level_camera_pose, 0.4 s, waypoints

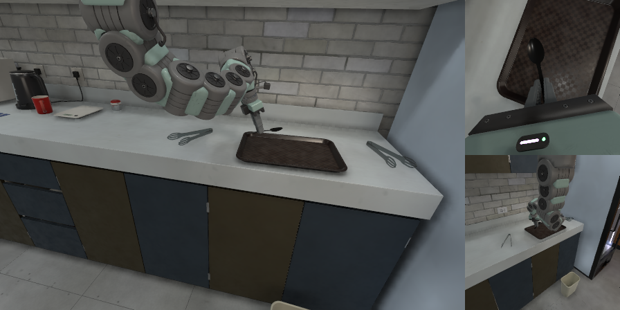R 133 344 917, 37 92 15, 37 0 -93, 10. Base. Camera 438, 2 46 89, 100 -4 0
R533586479537592515537500407010 B500500500

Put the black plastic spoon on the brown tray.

R563589474541591502505500400000
